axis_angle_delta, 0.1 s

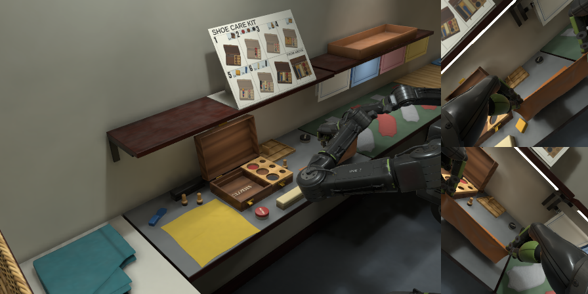R 483 -171 153, 21 4 -98, 96 17 22, 0, tips 17 45 125, 27 48 125, 5 40 122, -10 43 56, -22 42 51. L 487 41 156, 21 -5 -98, -96 15 -21, 0, tips 14 -45 125, 27 -48 125, 5 -49 126, -10 -43 56, -22 -42 51. Base. Camera -309 1176 913, 69 -54 -48, -64 -77 -6

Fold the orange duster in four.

right position: -1.5 -0.1 -1.2; rotation: -0.10 0.99 0.00 3.6; thumb: 0.1 2.4 -1.1; index: -0.8 -1.3 -0.6; middle: 0.0 -0.5 -0.4; ring: 0.0 0.0 0.0; little: 0.0 0.0 0.0
left position: -1.6 0.1 -1.3; rotation: 0.18 0.98 0.00 3.6; thumb: 0.4 -2.6 -1.2; index: -0.7 1.1 -0.5; middle: 0.0 1.3 -0.7; ring: 0.0 0.0 0.0; little: 0.1 0.0 0.1
base: 0.0 0.0 0.0
